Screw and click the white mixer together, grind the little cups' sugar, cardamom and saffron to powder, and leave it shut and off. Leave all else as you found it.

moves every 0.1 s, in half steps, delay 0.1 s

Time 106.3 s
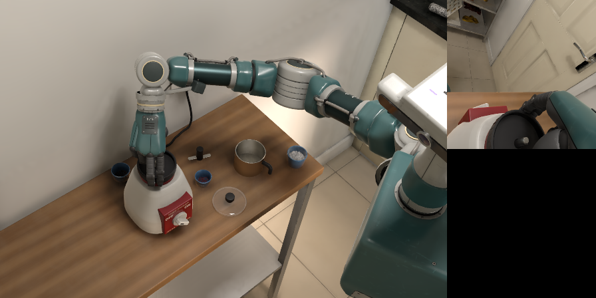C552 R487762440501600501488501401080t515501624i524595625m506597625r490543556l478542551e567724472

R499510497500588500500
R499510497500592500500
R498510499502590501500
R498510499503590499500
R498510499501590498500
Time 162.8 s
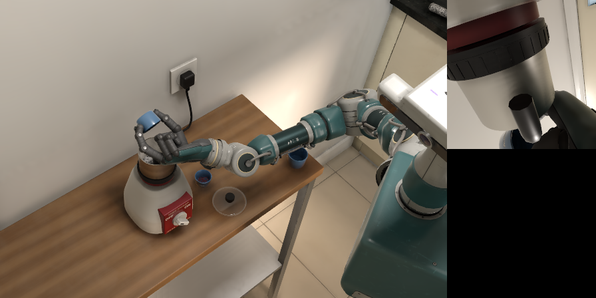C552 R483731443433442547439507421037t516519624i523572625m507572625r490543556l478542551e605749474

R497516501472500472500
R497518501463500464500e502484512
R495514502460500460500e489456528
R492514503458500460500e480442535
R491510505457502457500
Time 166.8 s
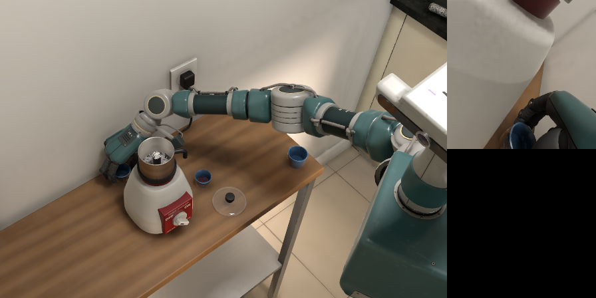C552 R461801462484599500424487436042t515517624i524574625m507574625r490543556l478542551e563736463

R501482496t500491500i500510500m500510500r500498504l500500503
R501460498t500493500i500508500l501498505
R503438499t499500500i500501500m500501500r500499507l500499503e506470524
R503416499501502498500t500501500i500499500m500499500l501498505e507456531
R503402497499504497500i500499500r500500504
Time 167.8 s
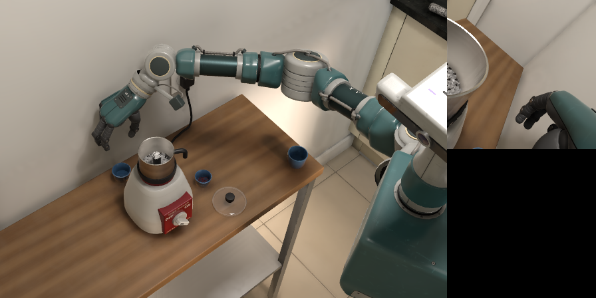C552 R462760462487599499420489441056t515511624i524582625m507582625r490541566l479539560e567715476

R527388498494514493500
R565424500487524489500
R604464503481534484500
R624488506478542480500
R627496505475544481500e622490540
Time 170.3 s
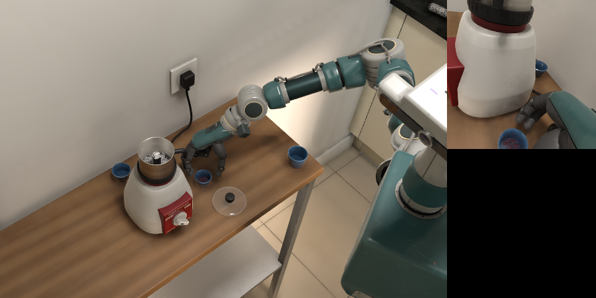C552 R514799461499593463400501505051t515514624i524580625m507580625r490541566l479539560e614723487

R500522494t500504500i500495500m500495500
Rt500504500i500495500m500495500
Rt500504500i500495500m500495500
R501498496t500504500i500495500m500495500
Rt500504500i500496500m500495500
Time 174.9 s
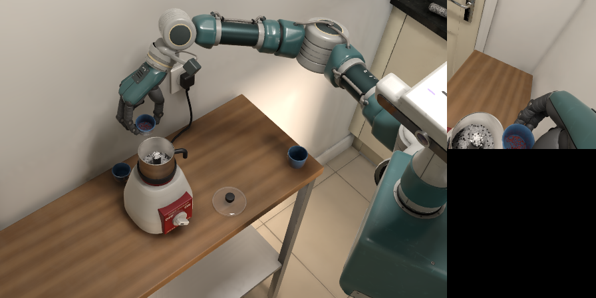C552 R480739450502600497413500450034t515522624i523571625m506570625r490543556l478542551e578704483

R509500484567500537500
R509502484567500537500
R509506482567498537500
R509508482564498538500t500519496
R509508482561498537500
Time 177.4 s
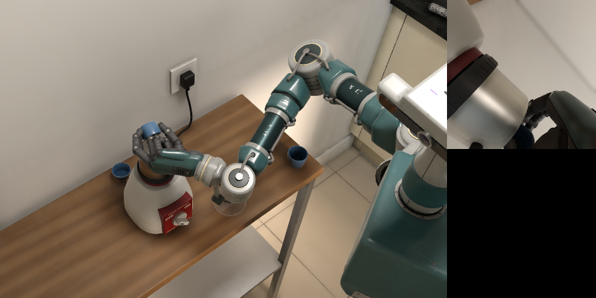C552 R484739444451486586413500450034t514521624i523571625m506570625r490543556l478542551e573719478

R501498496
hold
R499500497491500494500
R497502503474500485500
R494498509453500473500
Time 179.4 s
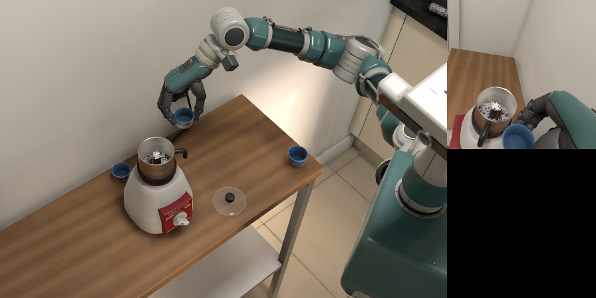C552 R505743458504596471401501488034t515522624i523571625m506570625r490543556l478542551e607720487

R524614505494514498500
R515624500496508499500
R514624501496508499500
R516622502497508501500
R517620500497508501500e518530488
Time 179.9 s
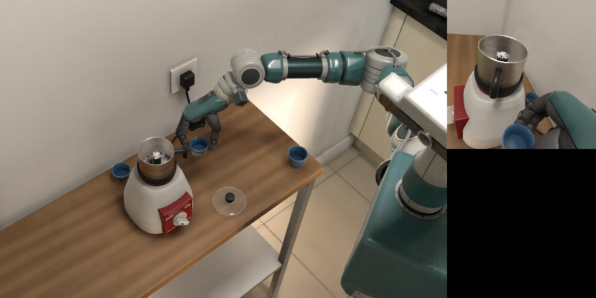C552 R510774460501594465400502500034t515522624i523571625m506570625r490543556l478542551e617729485

R514604501498508499500e511526489
R510582502498506499500
R507558498
R503540497
R501530498
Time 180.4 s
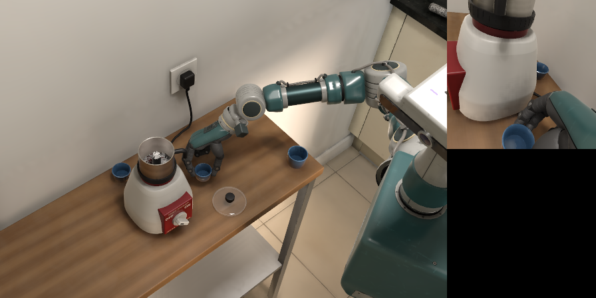C552 R513797460500593463400502505034t515522624i523571625m506570625r490543556l478542550e618735482

R501526498
R501516496
hold
hold
Rt502515497i500492498m500493498
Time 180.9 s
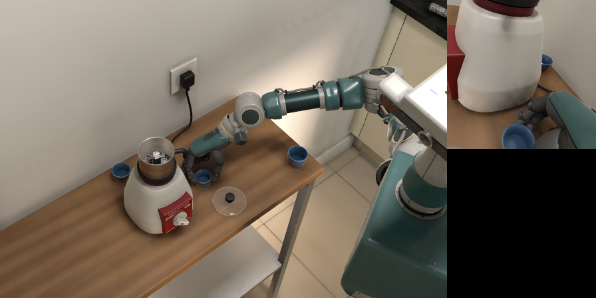C552 R513802460500593463400501505034t515521624i523571625m506570625r490543556l478542551e617737481

Rt501505499i500497499m500498499
Rt500499500i500501500m500501500
hold
R501496498t500499500i499502500m500502500
Rt500498500i500503500m500502500
R501494498t500495500i500506500m500508500r500499501l500499501
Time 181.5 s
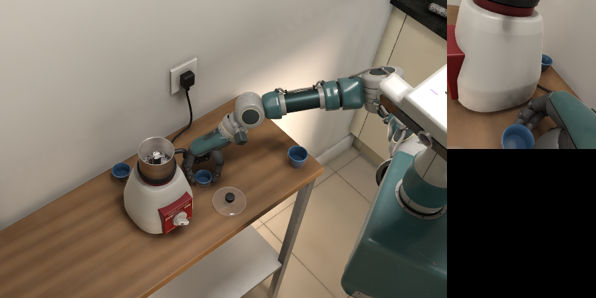C552 R513802461500593463400501505038t515519624i523573625m506572625r490543556l478542550e617736481

R501488496t500491500i500509500m500510500r500497503l501497503
R501466496t500493500i500507500r500498506l500499504
R501444496t500501500i500499500m499500500r500499504l500499503
R501432496503496499500i500497500m500497500r500500503l500500506
R508432490507488498500i500498500m500498500r500500505
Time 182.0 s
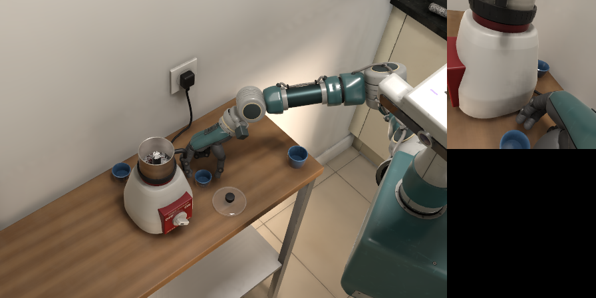C552 R513793461500593464400501505052t515513624i523580625m506580625r490540561l478540554e619732483

R528446468518466503500t500504500i500499500m500499500
R549466446530444505500t500508499i500497500m500497499r500500502l501500500
R563478434536434508500t500502500i500499500m500499500r500500501l501500501
R564482435536434512500t500498500r500500501
R556488447527446513500l500500501
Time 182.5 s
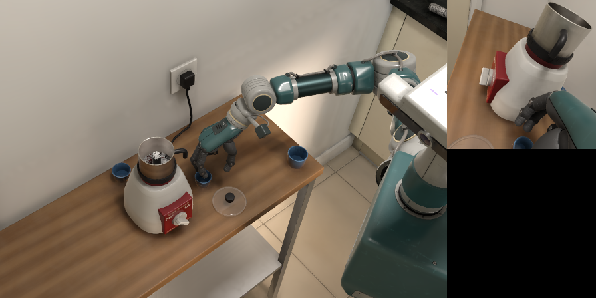C552 R524783451505599488407501464042t515520624i523577625m506577625r490540565l479539559e624725485

R539492462518462509500
R518496481509480506500
R505498493
hold
hold
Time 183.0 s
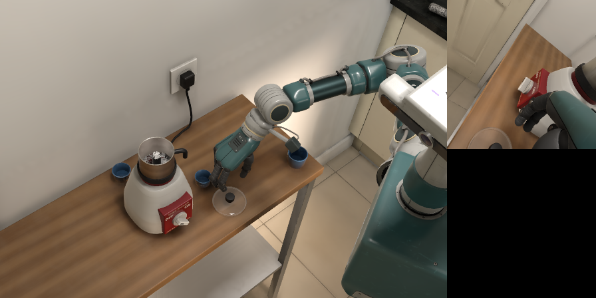C552 R531781445500600501418501443046t515516624i523577625m506578625r490540566l479539560e626724485

R501524496t500502500
R503550497t500507500i500497500m500497500r500500499l500500499
R503564499t500502500i500498500m500498500r500501500l501500500e498516495
R503564499t500504500i500496500m500495500r500501500l501500500e496516494
R501552498t500504500i500496500m500495500r500500501l500500501
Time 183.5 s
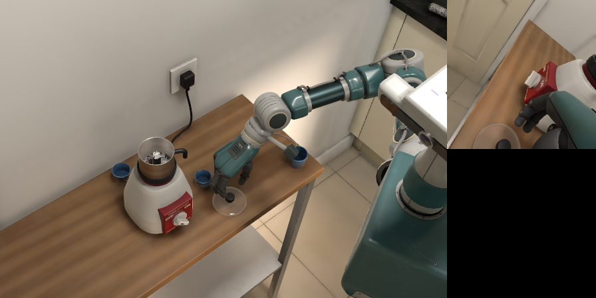C552 R531792445501600500418501443040t515520624i523575625m506575625r490540566l479539559e625727484

R503540497t500504500i500496500m500495500
R501520496t500504500i500496500m500495500
R501506496t500503500i500496500m500495500
Rt500503500i500496500m500495500
Rt500504500i500496500m500495500
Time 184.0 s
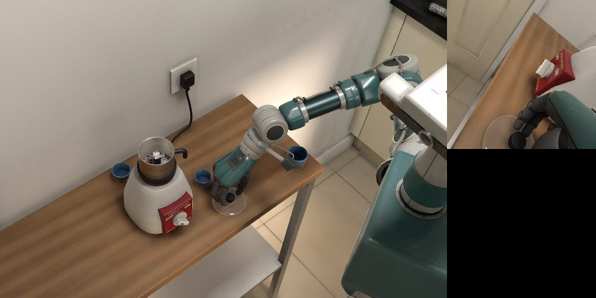C552 R531799445500600500418501443028t515525624i523569625m506568625r490540567l479539560e625729483

Rt500504500i500496500m500495500
R501500498t500504500i500496500m500495500
Rt500504500i500496500m500495500
Rt500499500i500496500m500500499
R501496498i500496500m500500499
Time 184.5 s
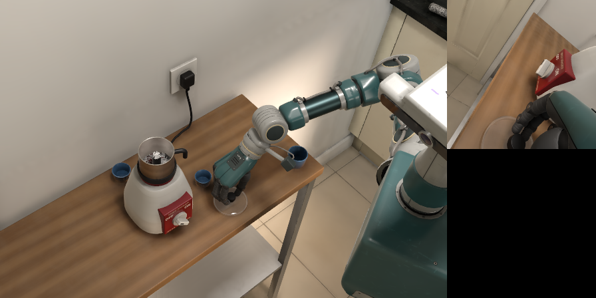C552 R531799445500600500418501443019t515529625i523564625m506562626r490540567l479539560e625729483

R501476498i500495500
R499452497t500510498i500498499m500495499r500500499l500500499
R493430495500498500500t501518495i499496498m500492498r500500497l501500497
R485416494500494500500t501514497i499498499m500495499
R476402495500492500500t501513496i499495498m500494497r500500497
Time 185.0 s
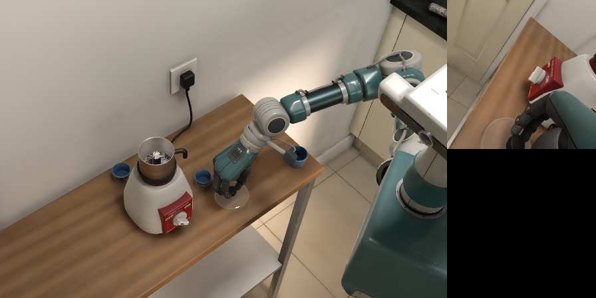C552 R530788445500600500418500442017t515530624i524562625m506562625r490540565l479539558e625725485

R473392493500492500500t501514496i499493498m499492497r500500497l501500497
R471384493500492500500t501515495i499492497m499491496r500500497
R471384493500490500500t501516495r500500497
R471384493500490500500t502518494i498491497m500490496r500500497l500500498
R470386495500490500500t502520493i498491497m500489495l500500498
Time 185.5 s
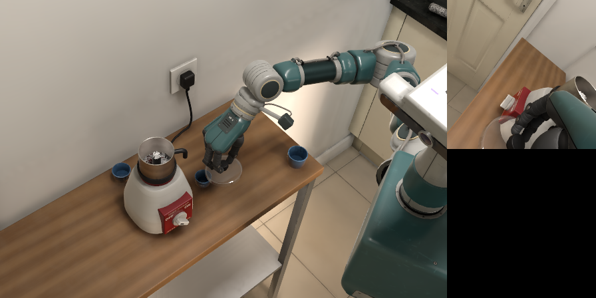C552 R523759444500600501424500436016t515530624i524562625m506561625r490540561l479539555e614721487

R462392492501486498500t502522493i498490497r500501497l500500498e429478504
R450406491501480498500l500501498
R421438488500464500500t502521493
R396470485500448500500r499501499
R391490482500444500500
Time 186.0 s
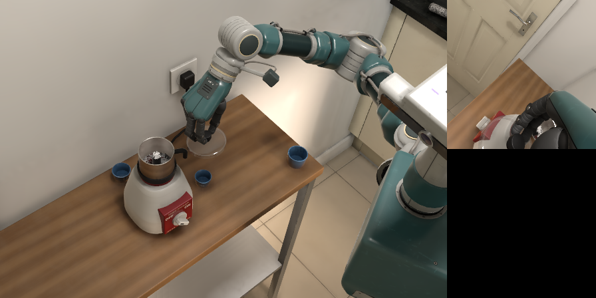C552 R508735443500600500440501420016t516531624i523562625m506561625r491541557l479540552e586718484

R401494484500450500500r499501499l500501499
R427492488500462500500
R454494492501474503500
R478496496501486503500t501521493r500502499
hold
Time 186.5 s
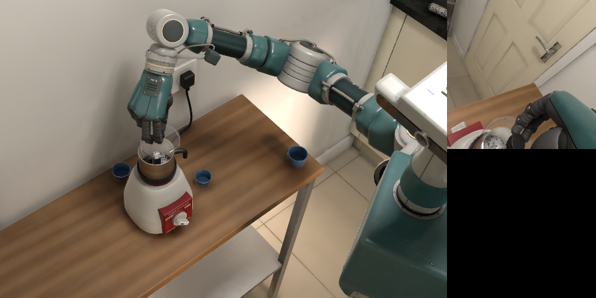C552 R487734440500600500473500404016t516531624i523562625m506561625r490542556l478541551e564715473

hold
hold
R499522497
R497542497
R499542497
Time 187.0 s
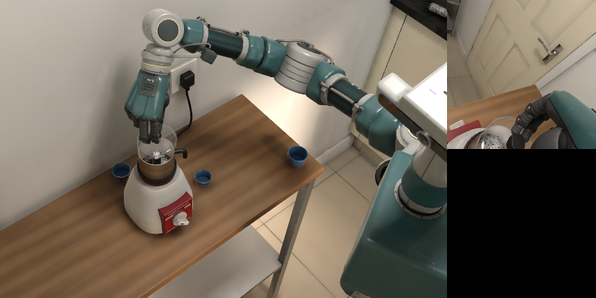C552 R486737440500600501474501403016t516531624i523562625m506561625r490543556l478541551e564717473

R500528496
R501524496
R503526497
R501530498
R501540498e504508501
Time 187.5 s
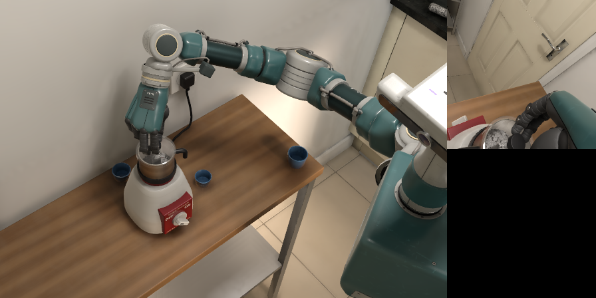C552 R486744440499600500474500403015t516531624i523562625m506561624r490543556l478541551e565720473

R501550498e506514500
R500558500
R500556500
hold
hold
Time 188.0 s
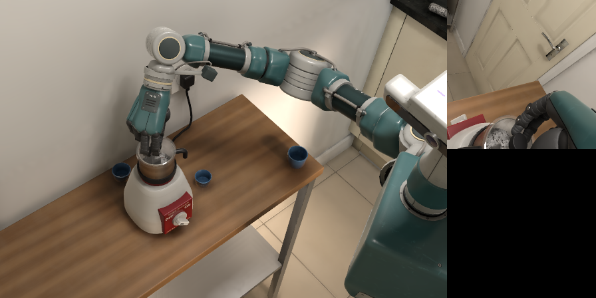C552 R486745440498600501474500404015t516530624i523561625m506559623r490543556l478541551e566720473

hold
R500548500t501512497i499496499m500496499
R500540500t499500500i500499500m500499500
R500532500499500497500t500499500i500501500m500501500
R500522500t500498500i500502500m500502500
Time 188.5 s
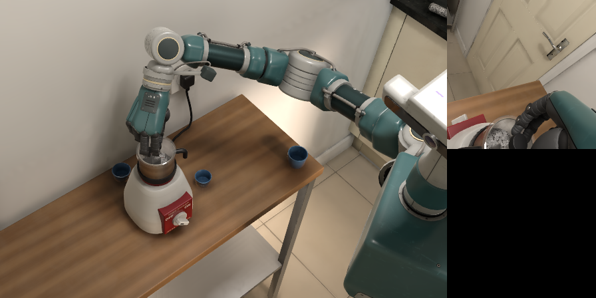C552 R486745439499600501474501403016t516529623i523560624m506560623r490543556l478541551e565720473

R501514498t500498500i500504500m500503500
R501504498500500500500t500497501i500504501m500503501
R501494496t499490501i500512501m500511501r500498504l500500502
R505482493501502503500t499492501i500510501m500507501l500499503
R516472481505504509500t499489501i500514501m500510502r500497505
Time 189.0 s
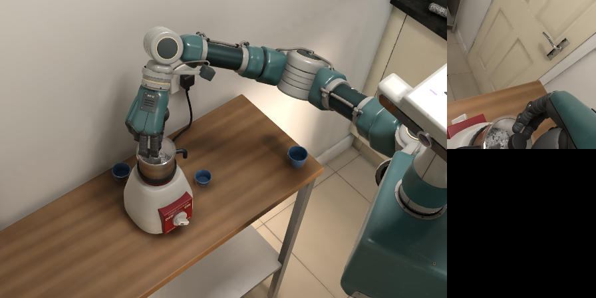C552 R486744439499600501474501404033t515522624i524571625m506569624r490542559l478541553e566720474

R534472464510508517500t500498500i500503500m501503501r500499505l501498505
R553494442518514524500i500501500m501503501r500499504l500500503
R566518427524518531500t500502500r500500504l500500503
R572536417532518534500t500503500i500501500m499500500r500500503l500500503
R571550412541516538500t500507500i500498500m500497500r500500501l501499502e538512513
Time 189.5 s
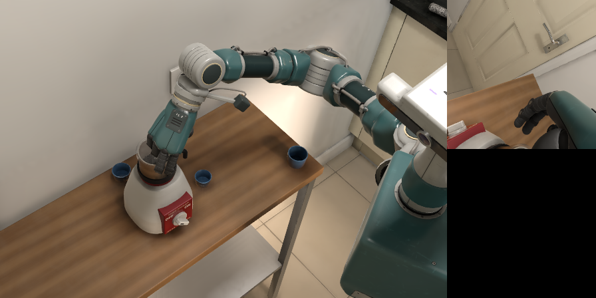C552 R499745426477595522460512409039t515520624i523575625m506573625r490540565l478540558e580723480

R565568418548514536500t500501500i500501500m499500500r500500501l501499502e508508501
R548586439556510533500t500505499i500497500m500497499l501500500e478526480
R530600458563508531500t500498500m500501500r500500501l500500501e458554460
R519614469570504525500i500498500e448572441
R514626475575498521500e447576427
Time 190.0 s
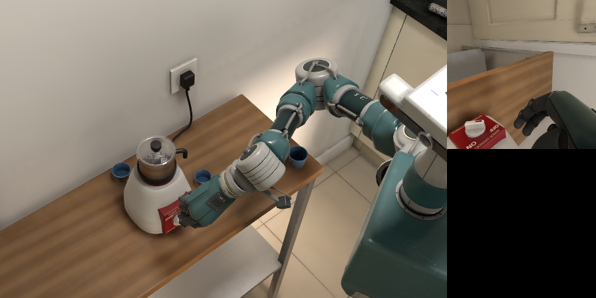C552 R509768413457560567445542428034t515523624i523572625m506572625r490540566l479539559e573733472

R514624480574492514500e455568428
R513612484566490507500e466556435
R511586489551490503500e478540448
R507560492534492501500e485524466
R503530497518496498500
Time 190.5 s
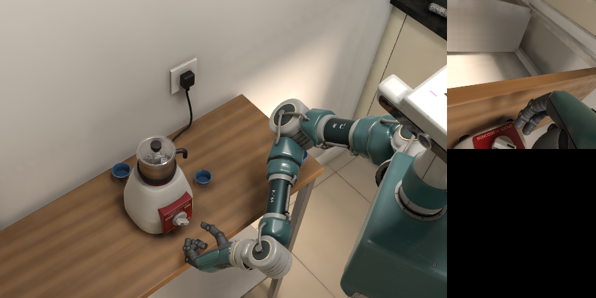C552 R512792410448516584446570453035t515522624i523572625m506572625r490540566l478539560e564747457

R501510498
hold
hold
R486498514500502500500t500502500i500498500m500498500
R472498528500506500500i500499500m500499500
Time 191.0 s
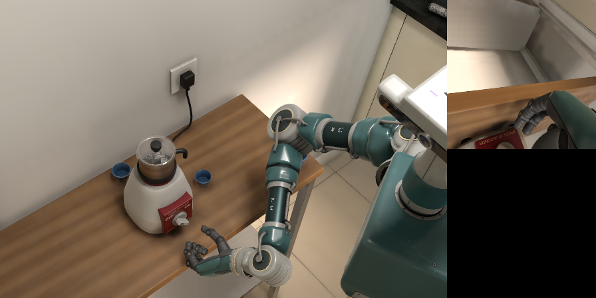C552 R511793411448514584446571455035t515522624i523572625m506572625r490540566l478539560e564747456

R470498531t500509498i500496499m500496499r500500498l501500498
R476498527500502500500t500504500i500496500m500496500r500500499l501500500
R480498522500502500500t500503500m500496500r500500501
R484498519t500501501i500497501m500496501r500500501l500500501
R492500510t500502500i500496500m500496500
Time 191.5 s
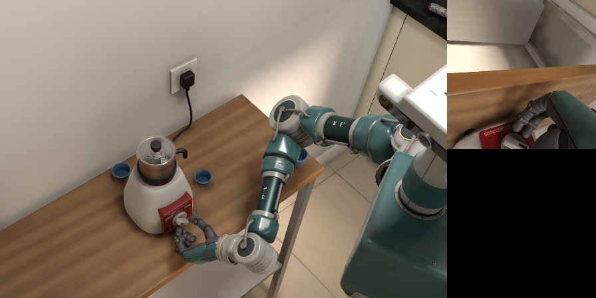C552 R504793419451514586445571457024t515527624i523567625m506567625r490540566l479539560e565744460

R497500503t500503500i500495500m500495500
Rt500503500i500495500m500495500
R501500498499500504500t500503500i500495500m500495500
R503500497486500518500t500503500i500495500m500495500
R503498497471500536500t500503500i500495500m501500500
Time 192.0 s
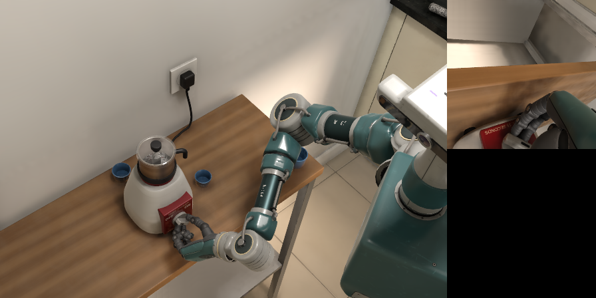C552 R504793419450515585441566454014t515532624i524560626m506561626r490540566l479539560e567744461

R504498500458500552500t500503501i500495500m500501500e555512530
R504498501450500566500t499503500i500500499m500500499
R504498500445500573500t499504500i500500499e567524520
R504498500443500574500t500506500i500501500
R502498501443500574500t501506498i499496499m499493497r500500499e549530496
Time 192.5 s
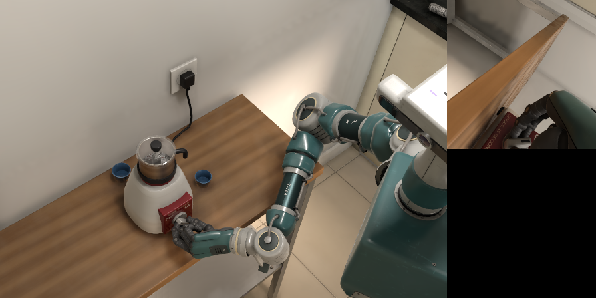C552 R504793420440521577421499438011t515536625i524559625m507565626r490540566l479539560e583750467

R503500499444500575500t502513495i498491498m499490496r500500497l500500498
R503502499445500573500t502519491i498487495m499486494l501500497e520540471
R504502500447500569500i498488496m499488495r500500497
R504500500456500558500t502518493r500500497l501501497
R505500498469500541500r500500497
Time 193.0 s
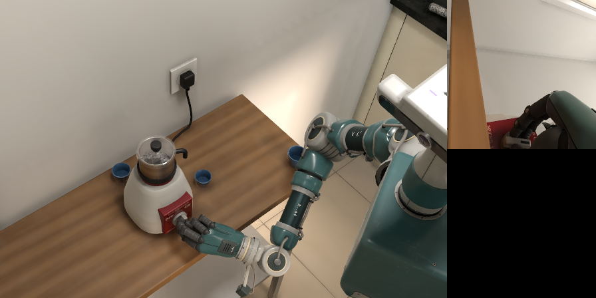C552 R504794419427515567445429456006t515538623i524557625m507563626r490540563l479539556e588760459

R505500498484500524500r500500497l500500498
R505500498494502509500r500500497l500500498
hold
Rr500501497l500501498
hold
